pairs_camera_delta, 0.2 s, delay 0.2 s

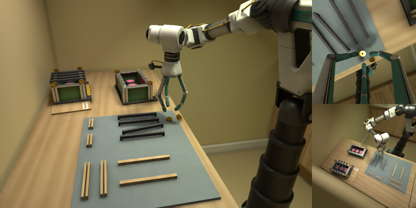R 57 14 988, -2 89 45, 73 -29 61, 40, tips 0 -27 200, 23 13 199, -23 13 200. Base. Camera 521, 1 -90 -44

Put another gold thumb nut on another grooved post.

position x=+3 y=+12 z=+1 rotation rx=-0.2 ry=-0.1 rz=-0.2 grip=-1 thumb thumb_x=+0 thumb_y=+0 thumb_z=+0 index index_x=+0 index_y=+0 index_z=+0 middle middle_x=+0 middle_y=+0 middle_z=+0 | base forward=+0 left=+0 turn_left=+0.0
